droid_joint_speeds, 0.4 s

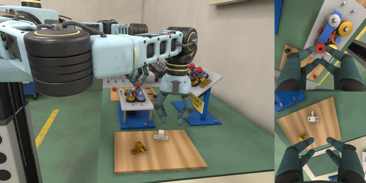R joints 81 59 -78 97 86 -94 59, 496 -289 136, 1 1 -100, 94 -35 0, 31, tips 19 -23 131, 19 24 131, -19 23 131, -19 -23 131. L joints 90 27 -88 101 90 -91 102, 437 49 141, -1 0 -100, -89 -46 1, 19, tips 19 17 130, 19 -17 130, -19 -5 128, -19 5 128. Torso joints 727. Base. Camera 308 -759 392, 16 93 -34, 99 -16 3

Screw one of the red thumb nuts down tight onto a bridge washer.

[0.00, 0.00, 0.00, 0.00, 0.00, 0.00, 0.00, 0.73, 0.000, 0.000, 0.000, 0.000, 0.000, 0.000, 0.000, 0.000, 0.000, 0.000, 0.000, 0.000, 0.00, -0.08, 0.00, -0.19, -0.01, -0.01, -2.28, 0.96, 0.000, 0.000, 0.000, 0.000, 0.000, 0.000, 0.000, 0.000, 0.000, 0.000, 0.000, 0.000, 0.001, 0.000, 0.000, 0.000]
